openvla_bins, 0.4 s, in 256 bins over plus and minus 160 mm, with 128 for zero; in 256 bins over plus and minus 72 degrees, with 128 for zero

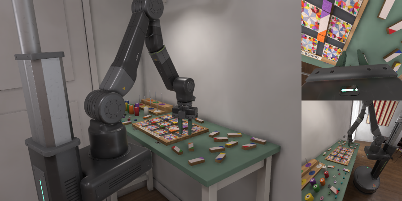R 166 149 1134, 6 97 24, 88 7 -47, 34. Base. Camera 478, -6 -97 -24

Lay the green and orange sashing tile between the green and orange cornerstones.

138 147 79 126 99 121 78 128 128 128
